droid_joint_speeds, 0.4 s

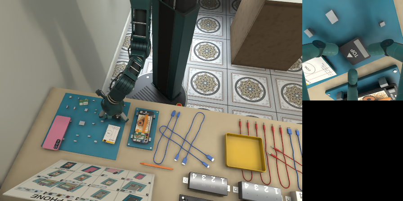R joints -36 9 102 -33 -87 -127, 423 178 17, 0 0 -100, -93 38 1, 53, tips 0 -35 140, 31 18 140, -30 17 140. Torso joints 650. Base. Camera 547 580 860, -31 -37 -88, -74 67 -1

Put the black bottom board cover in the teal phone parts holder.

[-0.03, 0.02, 0.12, -0.01, -0.13, -0.05, 0.64, 0.000, 0.000, 0.000, 0.000, 0.000, 0.000, 0.000, 0.000, 0.000, 0.000, 0.000, 0.000, 0.000]
